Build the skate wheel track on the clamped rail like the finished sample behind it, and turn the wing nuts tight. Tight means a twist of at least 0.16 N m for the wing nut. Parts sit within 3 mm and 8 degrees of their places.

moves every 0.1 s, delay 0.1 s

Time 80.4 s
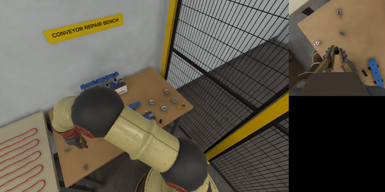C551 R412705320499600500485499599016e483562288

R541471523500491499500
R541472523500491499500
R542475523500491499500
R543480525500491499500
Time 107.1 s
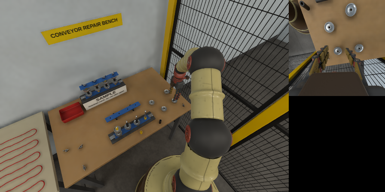C552 R560711416499600499460501592062e550572335

R511520507
R502512501
hold
hold
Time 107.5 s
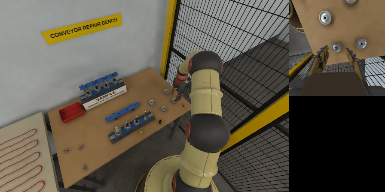C552 R565718419499600499460500592062e554580340

hold
hold
hold
R499498499
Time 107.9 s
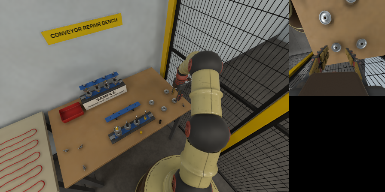C552 R565718419499600500460500592062e554580341

hold
hold
R500507498
R502517498
R502524498
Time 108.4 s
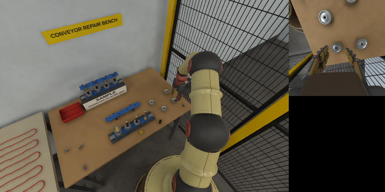C552 R565721419500600500460500592062e554580341

R501523499501501499500
R500518498
R499512498
R499505498
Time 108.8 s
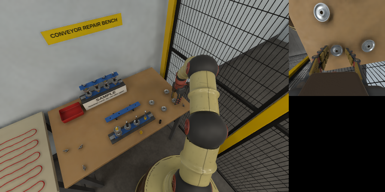C552 R566730419500600500461500592062e555586344

hold
R500498499
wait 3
R499498499500500500475
hold
hold
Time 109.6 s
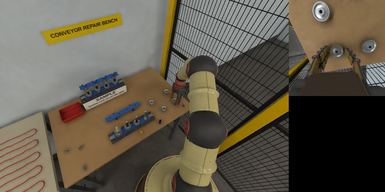C552 R566732419500600500461500592062e555587345

hold
hold
hold
hold
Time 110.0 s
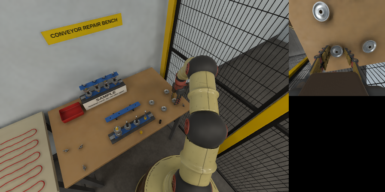C552 R566732419500600500461500592048e555587345

hold
hold
hold
R500491499
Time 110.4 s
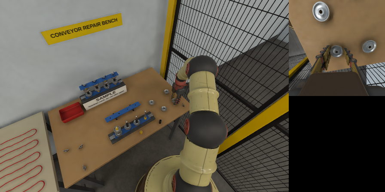C552 R566732419500600500461500592047e555587345

R500477499
R494464495500499500500
R484456488500498500500
R473459480500497500500
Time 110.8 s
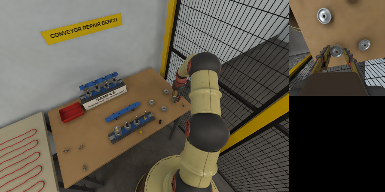C552 R563719416500600501460499592047e552578339

R464467474499497500500
R459474471499497500500
R457476471499497501500
R457475470499496501500
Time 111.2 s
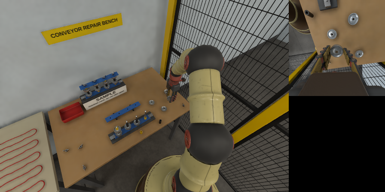C552 R547707406501600501456499590047e544566328

R458475469499496501500
R458475470499497501500
R458476470499497501500
R457480470499496500500
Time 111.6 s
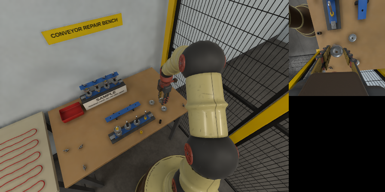C552 R529697394500600501451499587047e536556316

R455486469499496500500
R455492468499497501500
R456496468499497501500
R463502473499497501500
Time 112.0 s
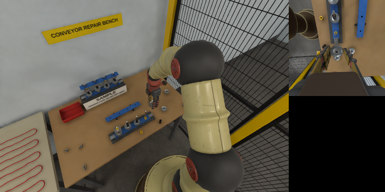C552 R510693381501600501447500585047e529552306

R473509481
R485510489
R495505495500500501500
hold
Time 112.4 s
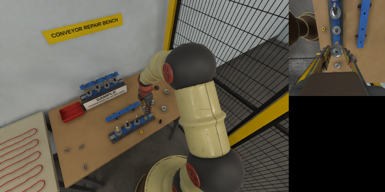C552 R502697376500600500446500584047e526552306

hold
hold
hold
hold
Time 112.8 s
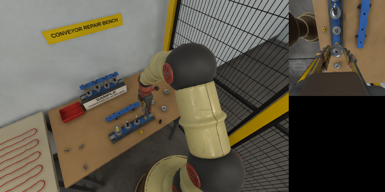C552 R502697375500600500446500584047e526552306

R502499500
hold
R502498500
hold
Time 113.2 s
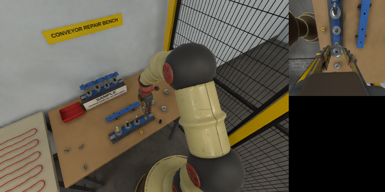C552 R502697376500600500446500584047e526552306

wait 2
R501499500
R501500500
R501501499
R502503499
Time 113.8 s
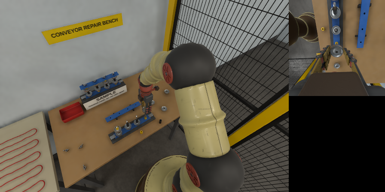C552 R502697376500600500446500584047e526552306

R502505499
hold
hold
R501498499
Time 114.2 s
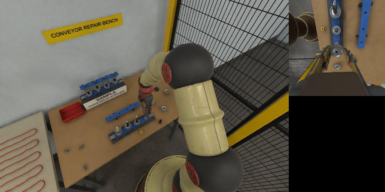C552 R503699376500600500446500584047e525553307

hold
hold
hold
R501513500
R501528499
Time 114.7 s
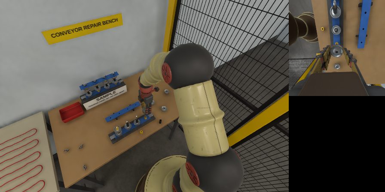C552 R502700376500600500446500584047e525554309

R501541499
R501545499
R501538499
R501525499
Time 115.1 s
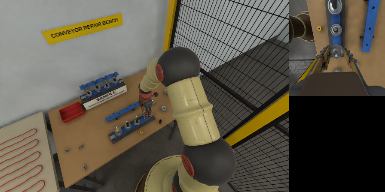C552 R503718376500600499446501584047e522564319

R501511498
hold
hold
R501500499500500500515
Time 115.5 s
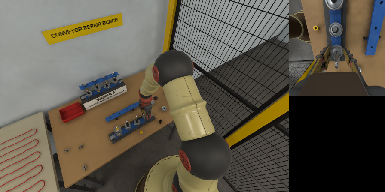C552 R502722376500600501446499584047e521566320

hold
hold
hold
R501500499
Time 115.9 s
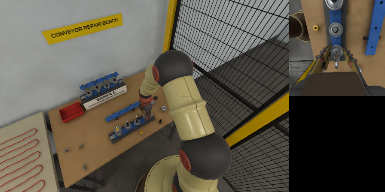C552 R502723376500600501446500584054e521566320

hold
hold
hold
R501491499
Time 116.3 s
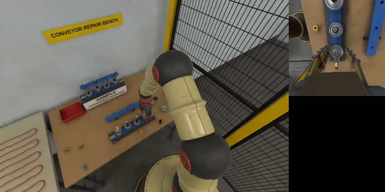C552 R502723376500600501446499584062e521566320

R501478499
R501464500
R501453499
R504450504
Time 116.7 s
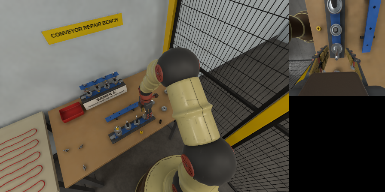C552 R503709375500600501446499584062e524558312

R510454512
R518468524
R525485537
R530497544499500500500
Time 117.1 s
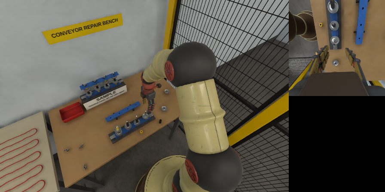C552 R508696383500600501446499584062e527553309

R532502544
R532504543
R532508541
R531510542
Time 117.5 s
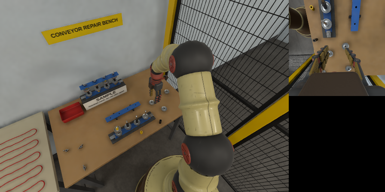C552 R522698404499600499446500584062e533561323

R530512542
R530514542
R530514542
R531513542
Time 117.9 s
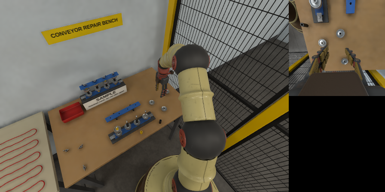C552 R533703420500600499446500584062e537569334

R530513542
R529515541
R527517539
R521519530
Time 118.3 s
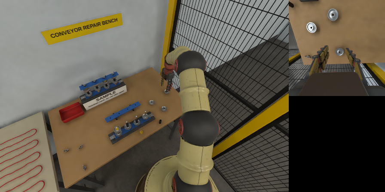C552 R547711439500600499446501584062e545587349

R513521517
R505517507
hold
hold
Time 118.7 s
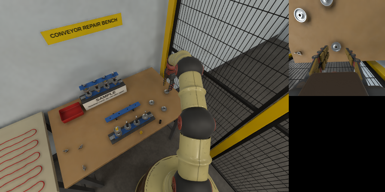C552 R551718444500600500446500584062e546595353

R499498498
hold
hold
hold
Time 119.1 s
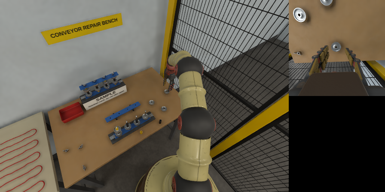C552 R551718444500600500446500584062e546595353

R498498499
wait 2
R499498498
hold
R500499498
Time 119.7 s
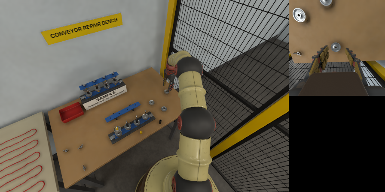C552 R551718444500600500446500584062e546595353

R501507498
R502517497
R502524497
R502523498
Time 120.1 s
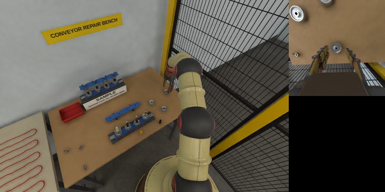C552 R551725444500600500446500584062e547599355

R501518498
R500513498
R499506498
hold
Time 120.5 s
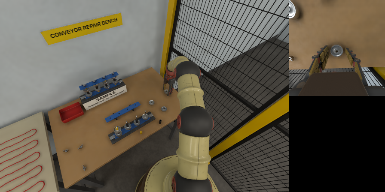C552 R552732444500600500446500584062e547602356

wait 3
R499498498500500500475
hold
hold
R500498499
hold
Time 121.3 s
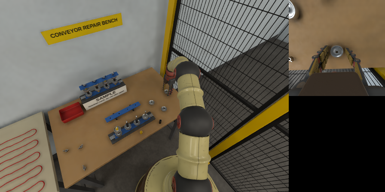C552 R552732444500600500446500584062e547602356

hold
hold
hold
hold
